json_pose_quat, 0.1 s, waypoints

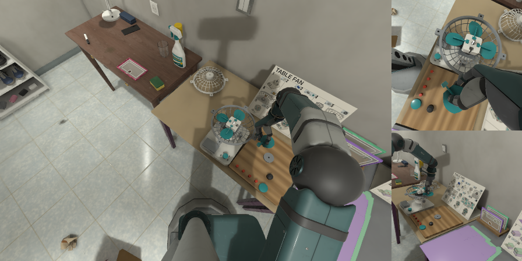R 257 497 204, 25 -65 -72, -43 59 -68, 5, tips 16 34 124, 21 57 124, 5 51 125. Base. Head 90 65. Camera -60 234 884, 0 42 -91, 100 0 0
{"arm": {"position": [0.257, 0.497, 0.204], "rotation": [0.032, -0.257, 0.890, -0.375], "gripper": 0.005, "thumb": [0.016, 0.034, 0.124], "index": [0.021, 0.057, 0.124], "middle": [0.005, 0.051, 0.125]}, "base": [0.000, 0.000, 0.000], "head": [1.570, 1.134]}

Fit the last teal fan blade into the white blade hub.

{"arm": {"position": [0.217, 0.547, 0.244], "rotation": [-0.017, -0.002, 0.932, -0.363], "gripper": 0.001, "thumb": [0.016, 0.044, 0.120], "index": [0.021, 0.054, 0.123], "middle": [0.005, 0.045, 0.122]}, "base": [0.000, 0.000, 0.001], "head": [1.565, 1.134]}
